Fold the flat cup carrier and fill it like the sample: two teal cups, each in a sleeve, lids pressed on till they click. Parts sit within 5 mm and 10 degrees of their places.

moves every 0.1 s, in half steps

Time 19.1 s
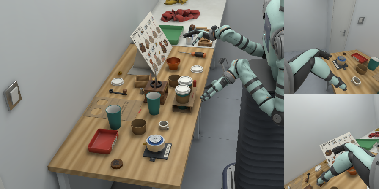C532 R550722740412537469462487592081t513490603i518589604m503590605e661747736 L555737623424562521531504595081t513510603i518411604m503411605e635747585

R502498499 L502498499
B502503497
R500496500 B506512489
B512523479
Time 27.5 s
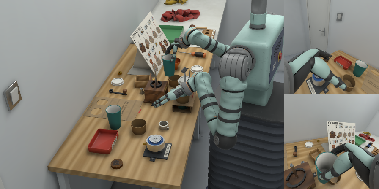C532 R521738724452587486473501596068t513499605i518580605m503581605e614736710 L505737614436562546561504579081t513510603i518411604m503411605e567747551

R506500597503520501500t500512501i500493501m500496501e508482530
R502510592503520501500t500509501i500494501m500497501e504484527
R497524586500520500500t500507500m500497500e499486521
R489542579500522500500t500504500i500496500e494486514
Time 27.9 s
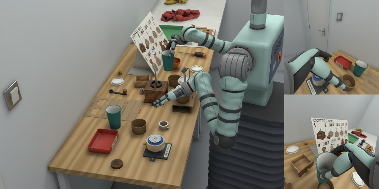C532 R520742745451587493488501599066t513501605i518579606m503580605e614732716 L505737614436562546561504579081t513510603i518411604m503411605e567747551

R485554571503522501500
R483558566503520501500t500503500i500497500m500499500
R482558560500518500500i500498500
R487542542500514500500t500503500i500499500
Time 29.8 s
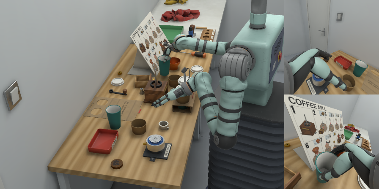C532 R516760762450587503505499600069t513499604i518580605m504580605e608729717 L505737614436562546561504579081t513510603i518411604m503411605e567747551

R502528499
R502522499
R501510497
R501502497
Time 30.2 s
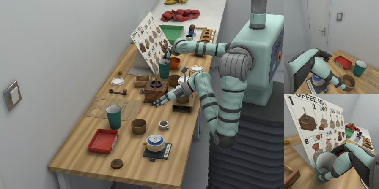C532 R516765762450587503505500600069t513499604i518580605m504580605e608730716 L505737614436562546561504579081t513510603i518411604m503411605e567747551

hold
hold
hold
L499494498499500503500
L489488496498498510500e497502504
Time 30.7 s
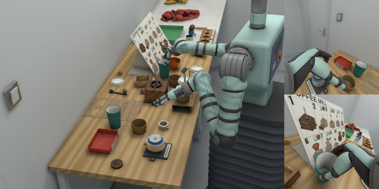C532 R516765762450587503505500600069t513499604i518580605m504580605e608730716 L505737614436562546561505579081t513510603i518411604m503411605e567747551

Re501496506 L480478494497496517500e495502504
L471464494495494527500e494500505
L462450494493494537500e489500505
L457440494490494545500e487500506
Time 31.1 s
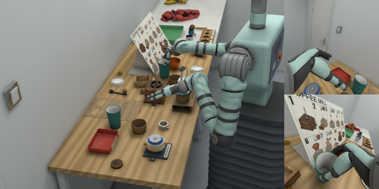C532 R516766762450587503505499600069t513499604i518580605m504580605e608729717 L498729613423550541556520581081t513510603i518411604m503411605e565747552

L459430498485496552500e486500507
L461418506482498560500e482498509
L466412516477502564500e480498510
L476410529470506567500e478498510
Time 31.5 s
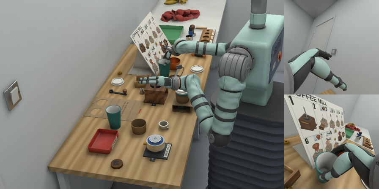C532 R516766762450587503505500600069t513499604i518580605m504580605e608729717 L488709616407513535536556574081t513510603i518411604m503411605e562747555

L485416547464512568500e477498511
L493428563459518566500e475498512
L497444581452524561500e473496513
L498470598445532551500e469494515
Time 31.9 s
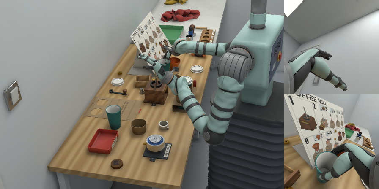C532 R516765762450587503505500600069t513499604i518580605m504580605e608729717 L486694632414484549510588546081t513510603i518411604m503411605e557747558

L498498607441540539500e468494516
L494524612442546523500e467492518
L488548610445552500500e462490523
L481562600448552479500e461488525
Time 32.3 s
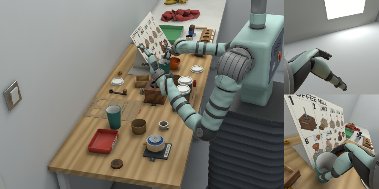C532 R516766762450587503505499600069t513499604i518580605m504580605e608729717 L485702658439503579508600502081t513510603i518411604m503410605e550745563

L475572581453546458500
L469574559456534441500e463486529
L465572539461520432500e466484530
L453572518466502425500e468484531
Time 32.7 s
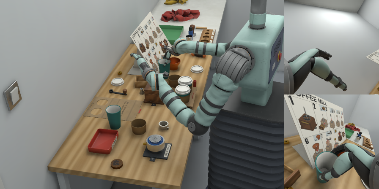C532 R516765762450587503505500600069t513499604i518580605m504580605e609729717 L478720671469549582547583469081t513510603i518411604m503410605e542742570

L450566502471488425500e468482531
L447558486473472426500e471482532
L441550470478460431500e474482533
L443542459482450440500e474482530
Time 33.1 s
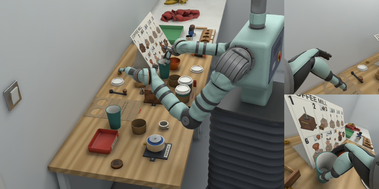C532 R516766762450587503505500600069t513499604i518580605m504580605e609729717 L466734666487574566588540474081t513510603i518411604m503410605e535738576

L445530451486444447500e475480527
L449520445487438455500e476480529
L456512441490438465500e480482527
L463504440494438474500e483484524
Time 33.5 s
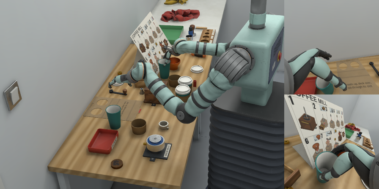C532 R516766762450587503505500600069t513499604i518580605m504580605e609729717 L454740654484583554598509515081t513510603i518411604m503410605e531735581

L469496444495442480500e484482521
L475492448496448487500e484484519
L479490452497454493500e487486515
L485490459497460495500e489488514
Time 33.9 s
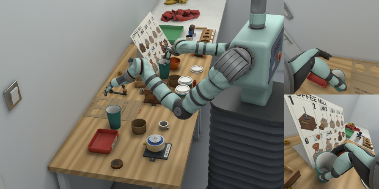C532 R516766762450587503505500600069t513499604i518580605m504580605e609729717 L448739643474586544586500551081t513510603i518411604m503410605e528732585

L489490468498468496500e490490511
L493490477497478499500e493492508
L498492486498488501500e495494504
hold
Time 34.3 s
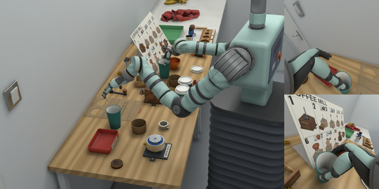C532 R516766762450587503505500600069t513499604i518580605m504580605e609729717 L447737639469587539578500563081t513510603i518411604m503410605e527730587

L503498496500498500500
hold
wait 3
L501496497
L503494496
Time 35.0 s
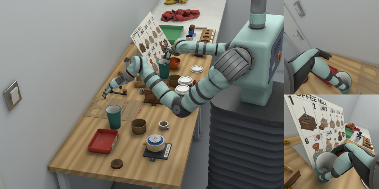C532 R516766762450587503505500600069t513499604i518580605m504580605e609729717 L447738638468587539577500563081t513510603i518411604m503410605e527730587

hold
hold
Ri500499500 L501518502e491498486
Rt500501500 L497544504e486498471
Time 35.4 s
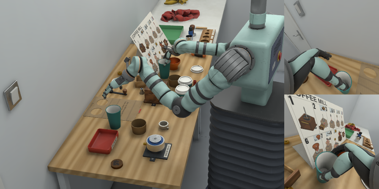C532 R516766762450587503505500600069t513499604i518580605m504580605e609729717 L447738638468587539577500563081t513510603i518411604m503410605e526730586

R501492497t500499500i500501500 L495570504e487500468
R501484497m500501500 L495586504e494502478
R504462498t500498500i500502500m500503500 L495584507e498502492
R506440499t500497500i500503500m500504500 L495572507e498498501
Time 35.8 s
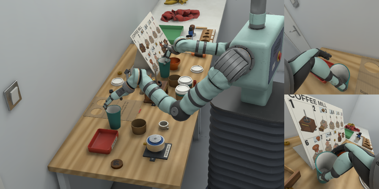C532 R516762762450587503505499600071t513497604i518581605m504581605e609729717 L445757641468587538577500563081t513510603i518411604m503410605e525731581

R508442498t500495500i500505500m500505500 L498550505e499496503
R508452498t500492499i500507499m500507500 L499530503
R504470498t500495499 L500514500
hold
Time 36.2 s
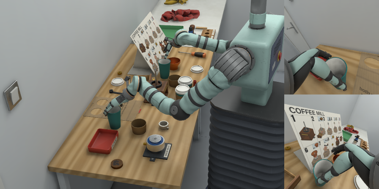C532 R517752762450587503505500600081t513490603i518588604m504588605e609728718 L445765642468587539578500563081t513510603i518411604m503410605e525730582

hold
hold
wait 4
Lt500499500i500501500m500501500
Lt500495501i500505501m500505500
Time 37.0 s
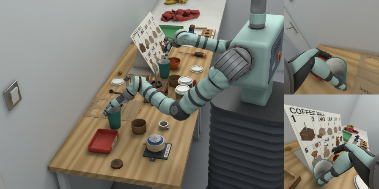C532 R517752762450587503505500600081t513489603i518589604m504589605e609728718 L445765642468587539578500563081t513510604i518412605m503411605e525730581

Lt500496501i500506501
Lt500492501i500507501m500505500
Li500505500m500505500
Lt500497500i500501500m500501500
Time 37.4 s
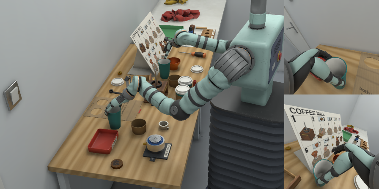C532 R517752762450587503505500600081t513489603i518589604m504589605e609728718 L445765642468587539578500563072t513502605i518419605m504418605e525730581

Lt500497500i500502500m500501500
Lt500493501i500505501m500502500
Lt500490501i500508501m500503500
R505496491500496500500 L501490497
R507494483500490500500 L503478496t500490501i500509501m500504500
